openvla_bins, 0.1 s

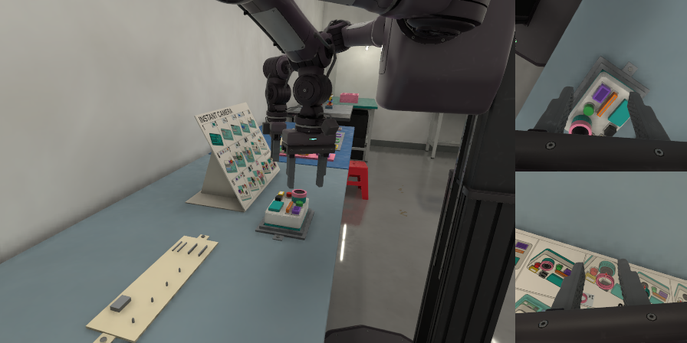R 58 -52 1080, -3 95 30, 10 31 -95, 36. L 111 24 741, -3 95 31, -98 4 -22, 60. Base. Camera 391, 3 -95 -31

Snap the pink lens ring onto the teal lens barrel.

128 128 128 128 128 128 84 128 131 128 128 128 128 139 128 128 128
